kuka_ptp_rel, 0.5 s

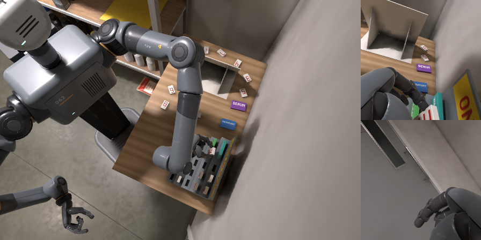R joints 42 83 -123 105 -62 -86 -121, 420 -368 116, 87 44 -21, 47 -87 14, 23, tips 16 19 123, 26 74 125, 6 44 75, -13 40 67. L joints 104 43 -110 88 -103 95 35, 590 193 260, 72 32 -61, 59 -75 30, 13, tips 16 -26 123, 25 -67 124, 6 -45 63, -14 -43 56. Torso joints 779. Base. Camera 614 0 1145, -21 22 -95, 72 69 0

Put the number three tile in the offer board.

R: GRIP(23.6)
L: PTP_REL {A1 -2.88, A2 -14.03, A3 -5.10, A4 -10.41, A5 -11.44, A6 0.69, A7 4.68}
L: GRIP(0.0)
L: SET_thumb({thumb_x 1.7, thumb_y -7.4, thumb_z -2.7})
L: SET_index({index_x -0.1, index_y 7.5, index_z -3.0})
